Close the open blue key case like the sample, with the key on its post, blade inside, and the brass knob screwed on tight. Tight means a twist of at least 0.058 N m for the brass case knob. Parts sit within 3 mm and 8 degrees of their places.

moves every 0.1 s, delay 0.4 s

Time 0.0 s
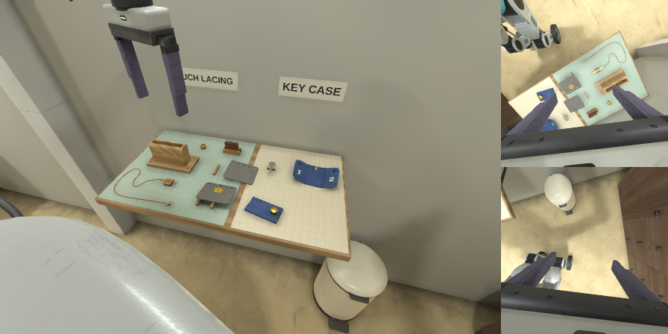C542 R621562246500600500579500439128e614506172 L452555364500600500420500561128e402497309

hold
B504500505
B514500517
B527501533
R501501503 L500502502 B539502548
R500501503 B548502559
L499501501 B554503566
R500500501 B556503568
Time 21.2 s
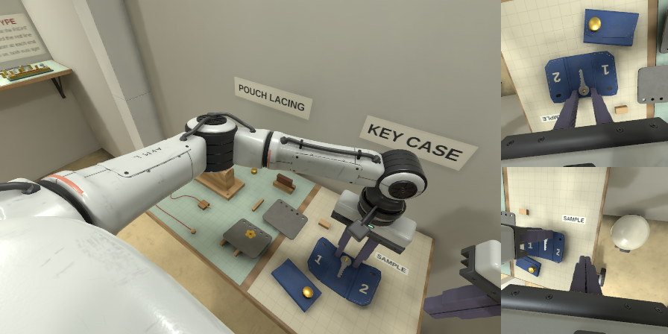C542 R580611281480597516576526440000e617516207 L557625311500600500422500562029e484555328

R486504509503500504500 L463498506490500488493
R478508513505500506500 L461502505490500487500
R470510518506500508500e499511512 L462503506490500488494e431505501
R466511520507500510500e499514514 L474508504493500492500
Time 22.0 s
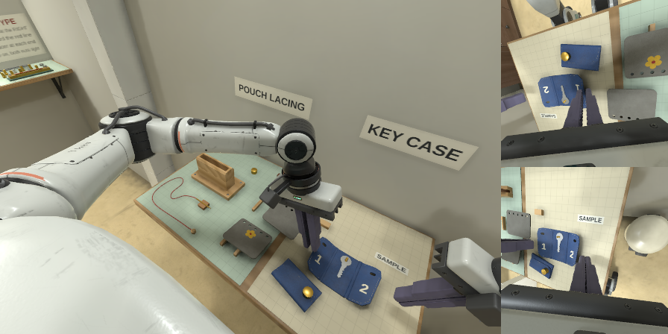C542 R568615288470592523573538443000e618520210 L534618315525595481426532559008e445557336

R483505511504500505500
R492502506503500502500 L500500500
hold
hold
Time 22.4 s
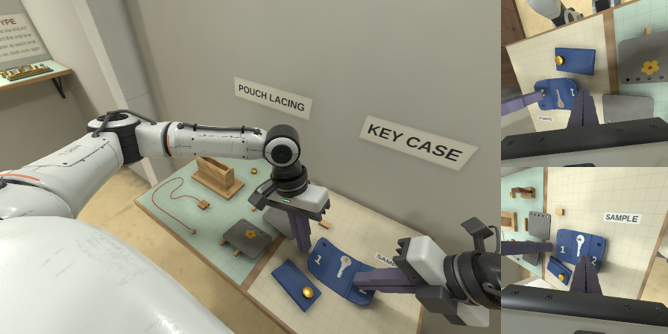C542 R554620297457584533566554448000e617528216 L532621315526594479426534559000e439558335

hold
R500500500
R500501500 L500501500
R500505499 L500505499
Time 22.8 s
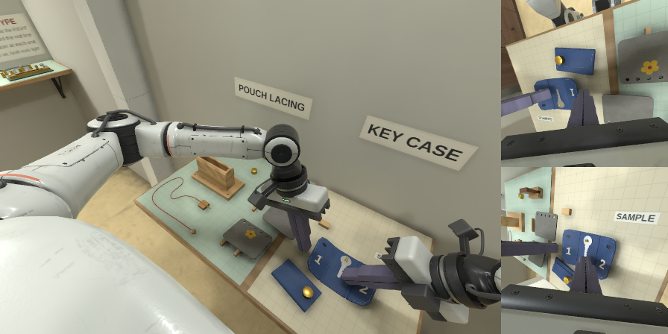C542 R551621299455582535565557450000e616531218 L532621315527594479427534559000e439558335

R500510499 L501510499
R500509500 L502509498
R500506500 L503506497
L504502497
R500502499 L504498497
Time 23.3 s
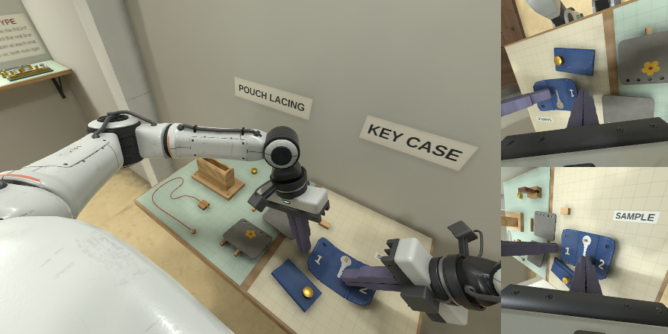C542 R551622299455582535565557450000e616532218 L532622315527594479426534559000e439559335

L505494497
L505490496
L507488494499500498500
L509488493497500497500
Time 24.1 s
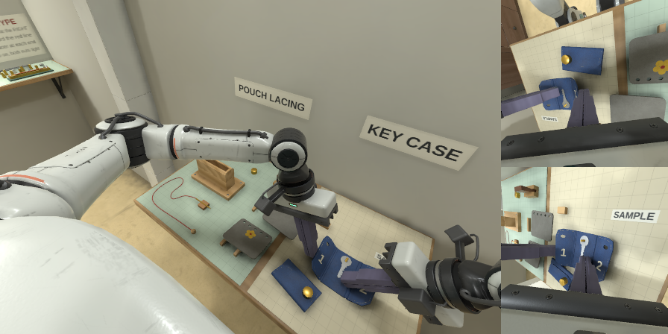C542 R551624299455582536565558450000e616533219 L536620312528593478427536558000e442560336

L512501491497500497500
R499501500 L510503492497500497500
R500497500 L507504494497500496500
R501492498499500500500e500492499 L504504497497500496500
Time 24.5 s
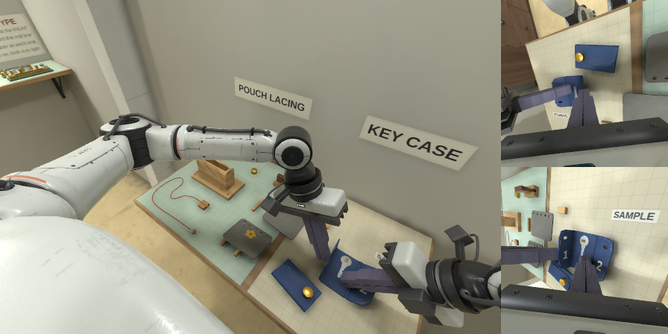C542 R551624299455582536565558450000e616533219 L541617308533590474429543556000e444560335

R509488492497500497500 L503506498498500497500
R518487484495500494500 L503507498499500498500
R525491478493500492500 L503509497499500498500
R526497475492500490500 L503509498498500498500
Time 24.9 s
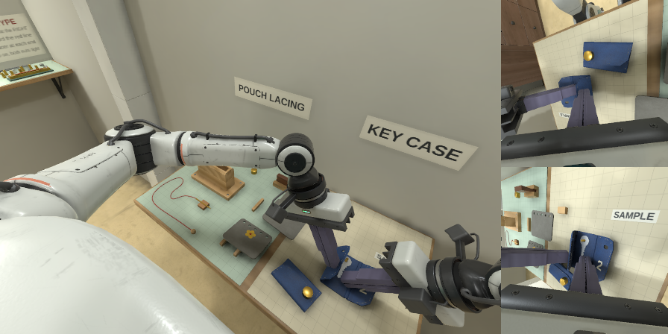C542 R551623299455582535565557450000e616533219 L545619305538587470432549554000e445563335

R522504479493500490500 L502506498499500499500
R515509486494500492500 L502502498
R506514493495500495500e494496512 L502501498
R499514500 L501503500
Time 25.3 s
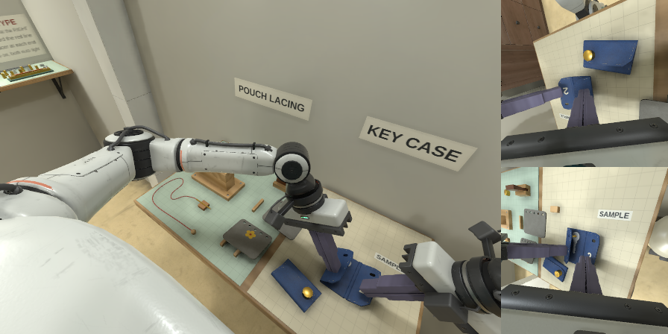C542 R559619291463588529570547445000e617526215 L546622304541585467433552553000e444566334

R496508503499500499500
R495501504
R495494504
R496490504
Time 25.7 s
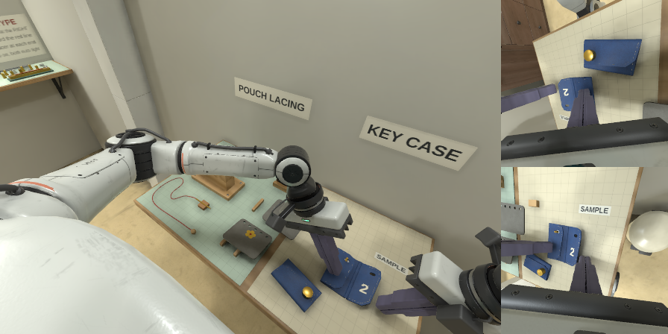C542 R564623286472594521574535442000e616521215 L547623303541585467434553553000e445566333

R493488506502500501500
R491488507503500503500
R490490508503500504500
R489492509503500504500
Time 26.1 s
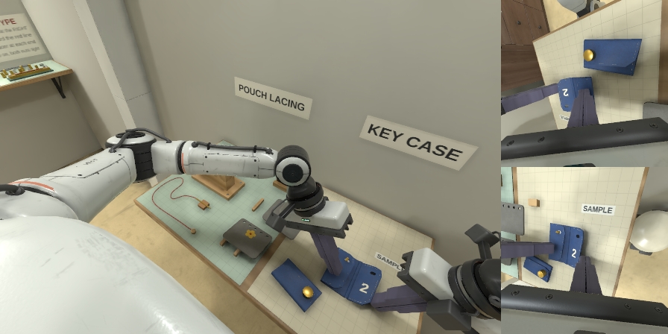C542 R563622288473594521574534442000e615521219 L547623303541585467434553553000e445567333

R488495510503500504500
R487497510502500504500
R488500509503500504500
R491502508503500504500 L499501501
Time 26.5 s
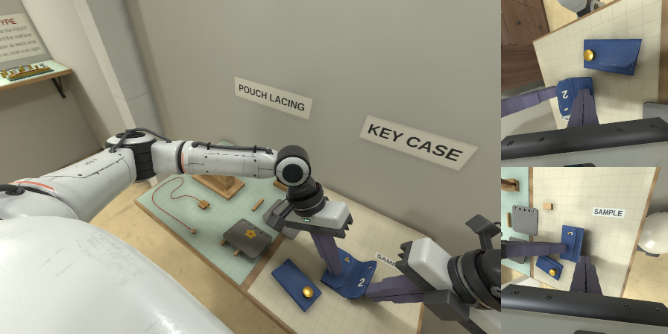C542 R559618291469592525572539443000e615520218 L547623303542585467434553553000e445567333

R493503505503500504500 L499497501
R495503504503500504500 L499491501
R495505503503500503500e501506500 L498483502
R495506504503500503500e501505500 L494477505500500500540
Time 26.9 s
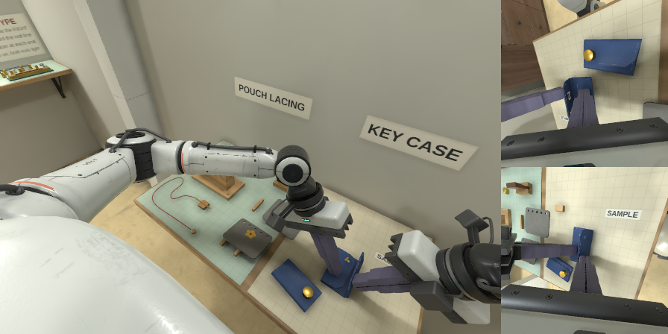C542 R553617295464589528570546445000e614522220 L547623303542585467434553553000e445567333

R495508504503500504500 L489468511e491481506
R495509504503500504500 L485463518501500502500
R496506504503500504500 L480473532504500505500
R497502503504500505500 L477488543505500507500
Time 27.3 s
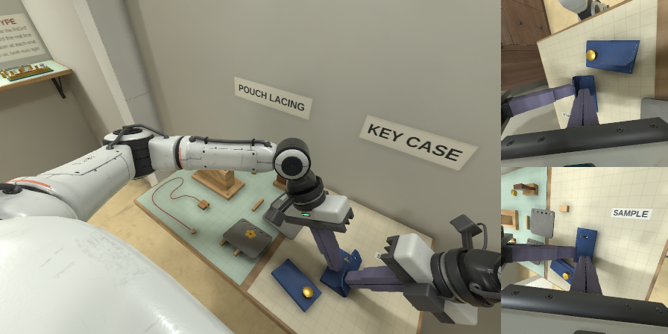C542 R551619297460586532568552447000e615526220 L546618304541585467434553553000e444565334

R498501501505500507500 L475497549506500508500
R499503499505500507500 L475498550506500508500
R500503499506500507500 L475498550506500509500
R500502499506500508500 L475499550507500509500
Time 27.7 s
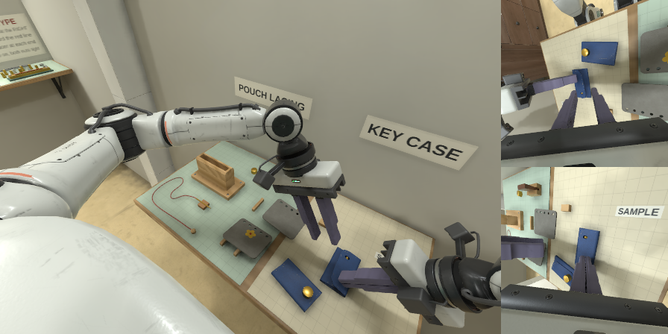C542 R549621298454581536564558450000e616530219 L539605315537588471431548555040e440556336

R499502498507500510500 L475499550507499509500
R499503497508500511500 L475498550507499509500e502488502
R500503497507500510500 L475498550507500508500e503488502
R500503497505500507500 L475499550507500508500e505490502
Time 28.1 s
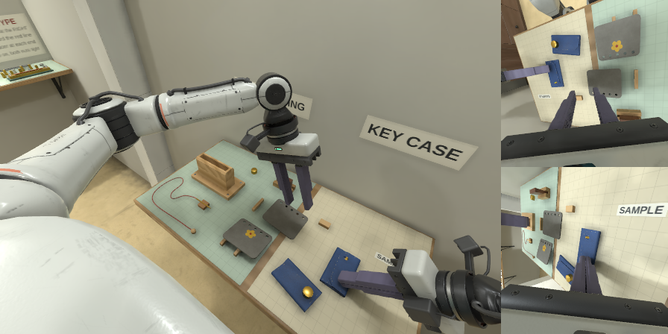C542 R549621298446572543557569456000e619539212 L528604337526594478426534558040e437552337

R500503498503500504500 L475503549507499509500e508492502
L476509547507499508500
L479521542506500507500
L482532535505500506500
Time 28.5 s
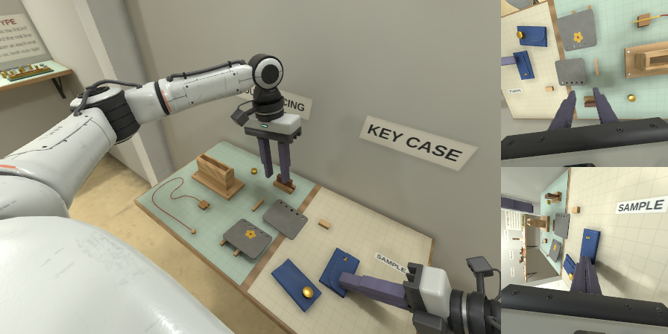C542 R549622298436558550546581464000e620553201 L517604359515598488423519561040e438547338

L487531526504500504500
L491523518503500503500
L495512509
L499504503
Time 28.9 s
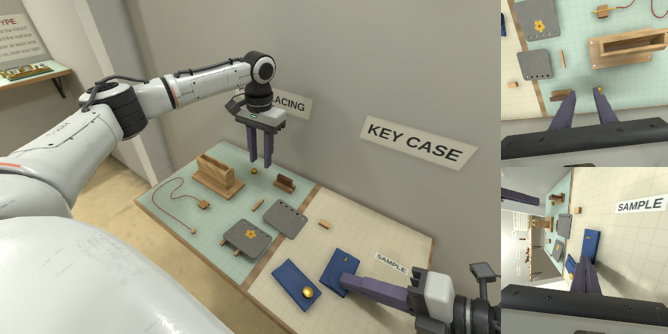C542 R549621298435555552543583466000e619557198 L507610378504600496421505561040e442546338

hold
hold
hold
hold
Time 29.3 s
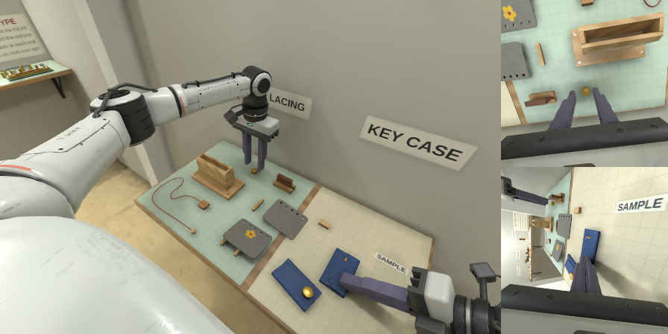C542 R549621298435555552543583466000e619556198 L504618384500600499421501561040e445549338

L500508501
L500515503
L500518503
L501517501
L500511500
hold
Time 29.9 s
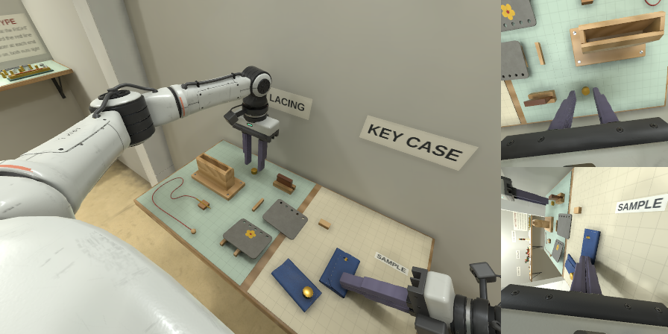C542 R549621298435555552543583466000e619557198 L504619385500600500421500561040e445549338

hold
L500500500500500500496
hold
hold
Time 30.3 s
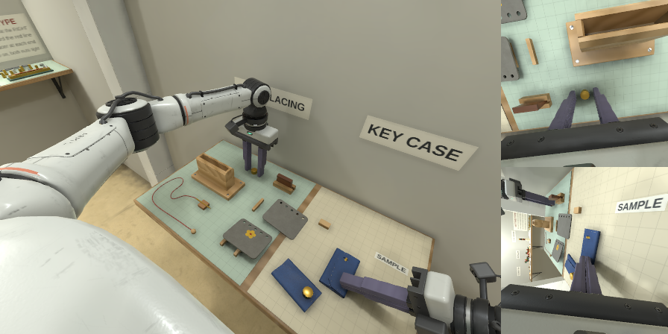C542 R549621298435555552543583466000e619556198 L504625385500600499421500561040e446552338

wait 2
L500500500500500500496
hold
L500500500500500500496
hold
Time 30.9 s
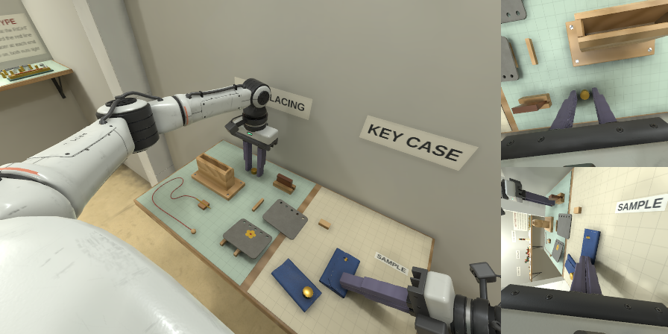C542 R549621298435555552543583466000e619556198 L504625385500600500421500561036e446552338

L501500500500500500496
hold
L500500501500500500496
hold
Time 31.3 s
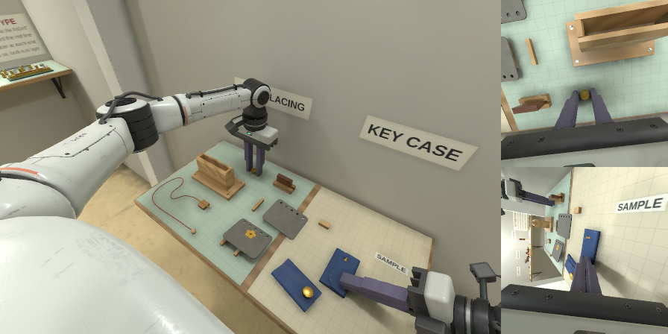C542 R549621298435555552543583466000e619556198 L504625385500600500421500561028e446552338

L500500500500500500496
hold
L500500500500500500496
hold
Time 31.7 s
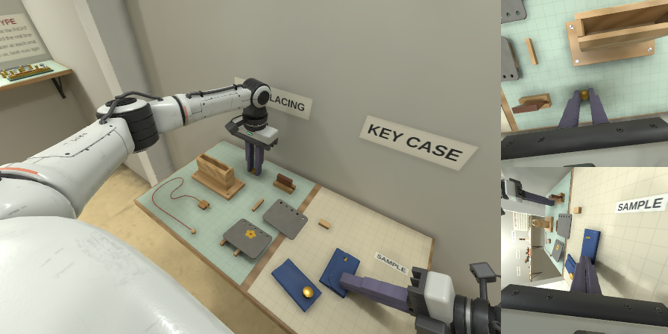C542 R549621298435555552543583466000e619556198 L504625385500600500421500561020e446552338

hold
L500491500500499500500
L501480499500497500500
L503466497500492500500e498483503
L505459493500486500500
L512468482500483501500
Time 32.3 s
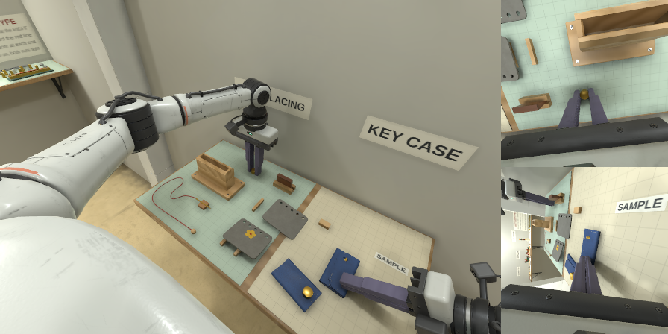C542 R549621298435555552543583466000e619556198 L504625385500600500421500561019e446552338

L520483471499482501500
L525494465499482500500
L527498462500481500500
L528501460500481500500
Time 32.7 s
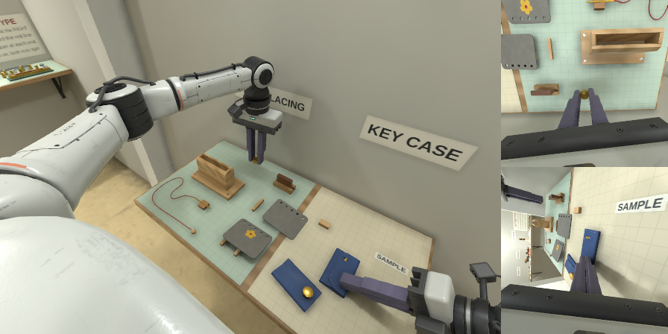C542 R549621298435555552543583466000e619556198 L506610383501600501412500548019e444546339

L528501460499481500500e514502500
L527501460499481499500
L527500461499481499500
L528500460499481500500
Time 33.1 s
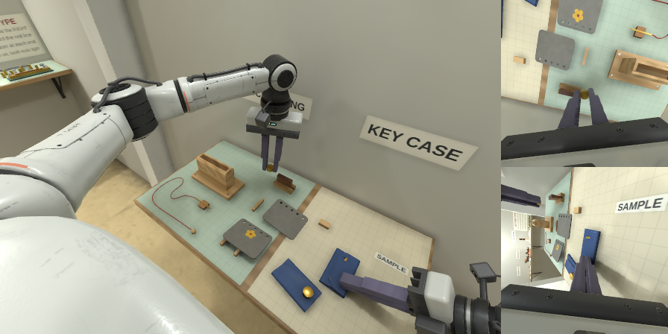C542 R549621298435555552543583466000e619556198 L516607367500600501402499522019e447546339

L528500460500481500500
L528500461500481500500
L527500461499481500500e527503495
L527501460499482500500e528501494
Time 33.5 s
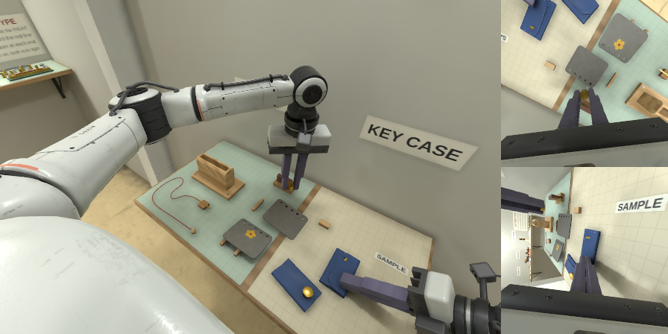C542 R549621298435555552543583466000e619556198 L528608350500600500400500494019e453548338

L527502461500482499500
L526506464500481499500
L523512467499481500500
L521519470500481500500
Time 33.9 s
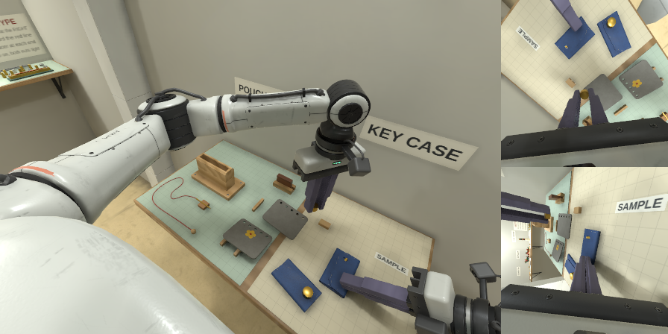C542 R549621298435555552543583466000e619557198 L540608332499600500406499466019e464550337

L518522474500482499500
L513521482500484499500
L508517490500488500500
L504510495500493500500
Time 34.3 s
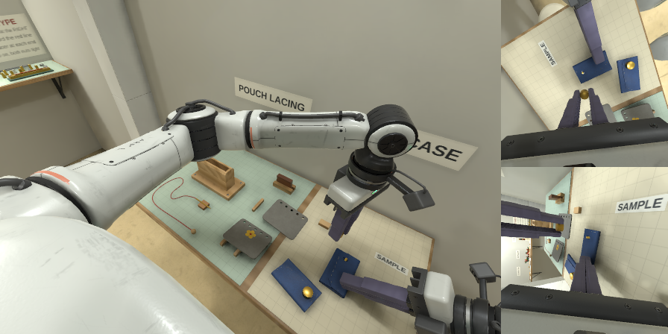C542 R549621298435555552543583466000e619557198 L551611317499600500419499441019e477553332

hold
hold
hold
L498503500
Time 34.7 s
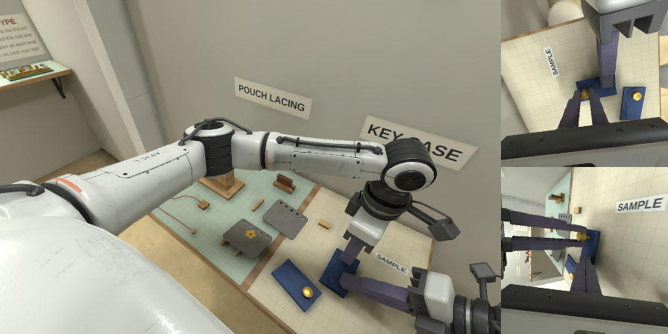C542 R549621298435555552543583466000e619557198 L556620309499600500433500426019e483558328

L497506500
L498507501
L500506501
hold
hold
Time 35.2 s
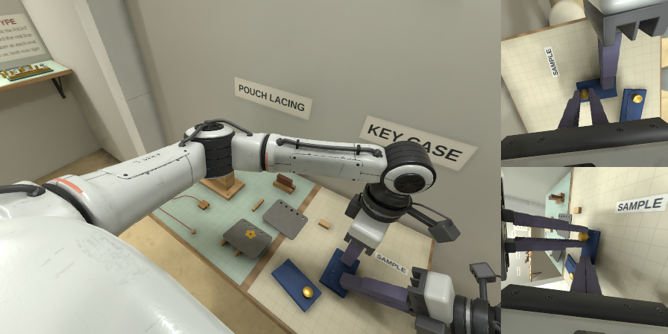C542 R549621298435555552543583466000e619557198 L555620309500600500434500425019e483559328

L500502500500523500505e500494502
L500502500500545500500
R499504499 L500501500500553500500
L500501500500554500500
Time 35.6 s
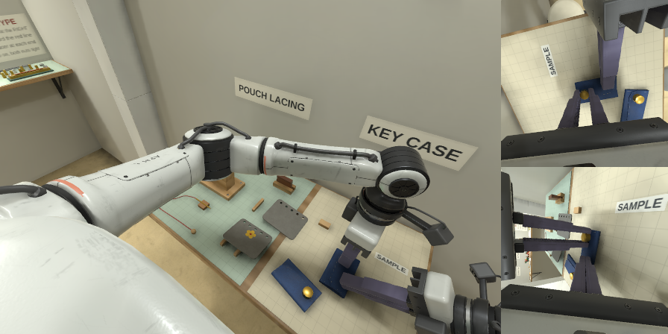C542 R549621298435555552544583466000e619557198 L555622310500600500434500425019e482560328

L500501500500555500500e502492502
L500501500500554500500
L500501500500554500500
L500501500500554500500
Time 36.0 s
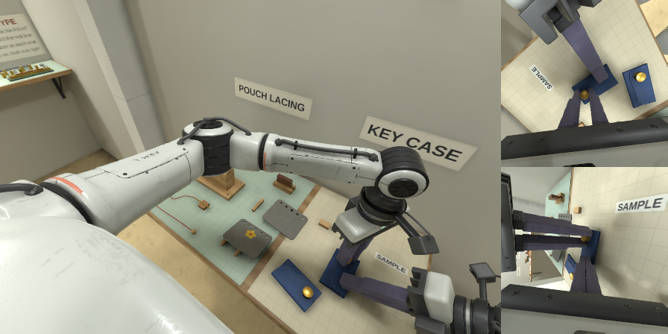C542 R549622298435555552543583466000e619557198 L555623310500600500405500468019e482558329

L500501500500554500500e502493501
L500501500500554500500
L500501500500554500500
L500501500500554500500
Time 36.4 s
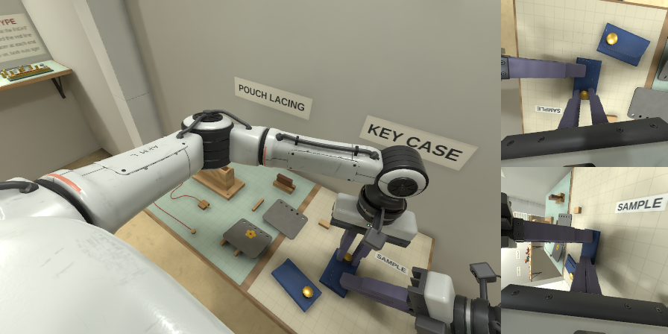C542 R549621298435555552543583466000e619556198 L555622310500600500412500547019e482555330

L500501500500554500500e501493501
L500501500500554500500
L500501500500554500500
L500501500500554500500
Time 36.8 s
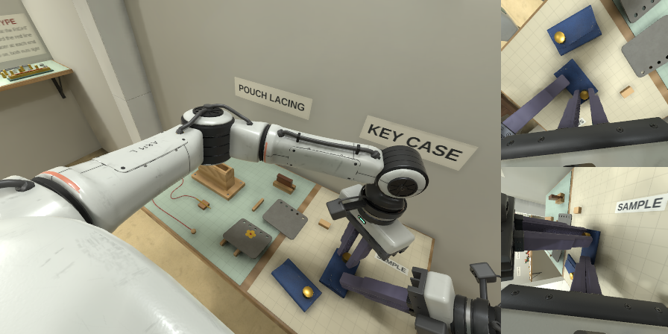C542 R549621298435555552543583466000e619556198 L555622310500600500474500596019e483552330

L500501500500554500500
L500501500500554500500e500494501
L500501500500554500500
L500501500500554500500
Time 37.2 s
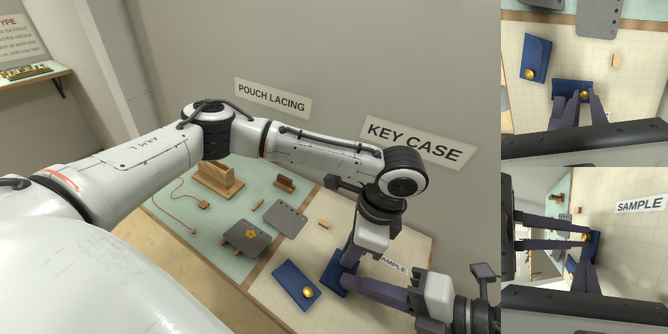C542 R549621298435555552543583466000e619557198 L555622310500600500552500586019e483550330

L500501500500554500500
L501501500500554500500e501495500
L501501500500554500500
L501501500500554499500
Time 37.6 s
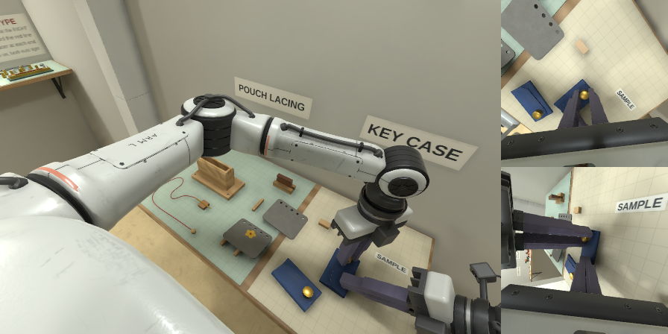C542 R549621298435555552543583466000e619556198 L555622310500600500598500522019e483548331

L500501500500554499500
L500500500500554500500
L500500500500554500500e502496500
L501500500499551500510
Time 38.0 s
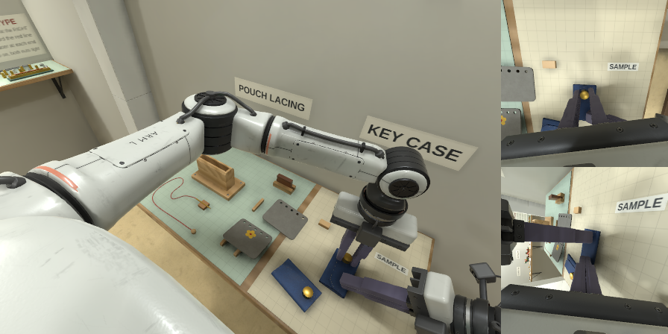C542 R549622298435555552543583466000e619557198 L555623310499600500583501444019e484547330

L501500500500532500507
L501500500500511500500
hold
hold
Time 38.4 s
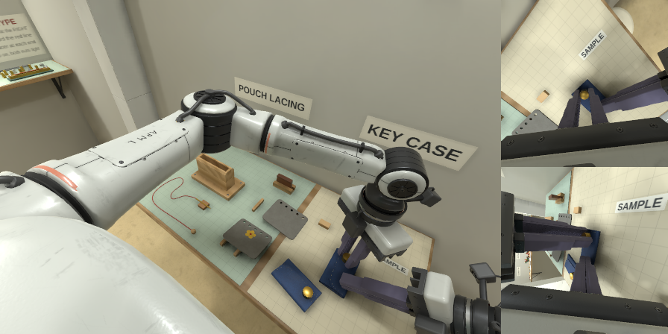C542 R549621298435555552543583466000e619557198 L555622310500600500517500401019e483546331

hold
hold
hold
L500501501500477500500
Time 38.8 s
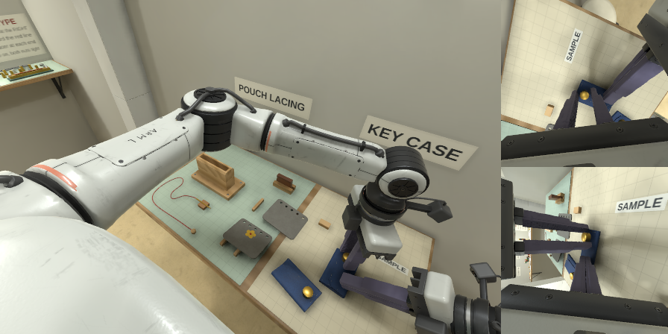C542 R549621298435555552543583466000e619556198 L555622309500600500488500401029e484545331

L500501501500454500500e500500500
L500500500500446500500
L500500500500445500500
L500500500500445500500
L500500501500445500500e500501500
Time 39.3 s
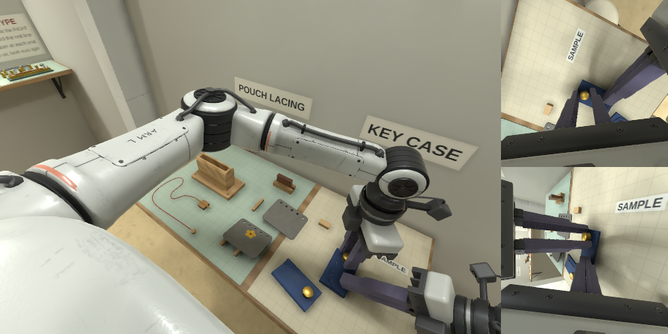C542 R549621298435555552543583466000e619556198 L555622310500600500501500400026e484546331

L500500500500445500500
L500500500500445500500
L499501500500445500500
L500500500500445500500e499502500
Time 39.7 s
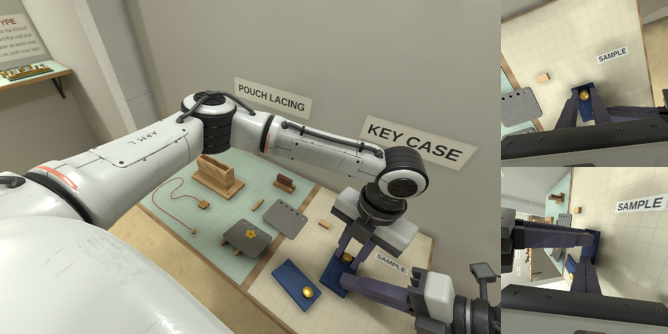C542 R549621298435555552543583466000e619557198 L555622310500600500574500433026e483547331

L500500500500445500500
L500500500500445500500
L500501500499445500500
L501501501499445500500e499502500
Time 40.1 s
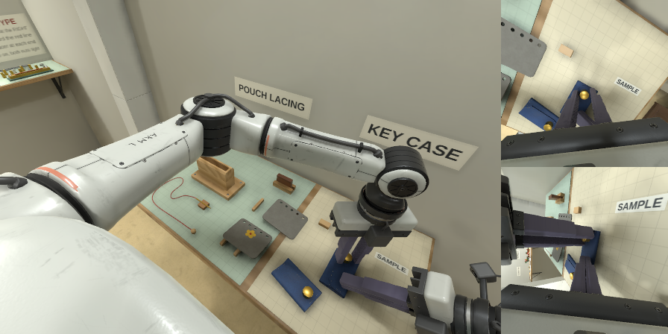C542 R549621298435555552543583466000e619556198 L555622310500600500600500509026e483548331

L500501501500445501500
L500500500500445501500
L500500500500445500500
L500500500500445500500
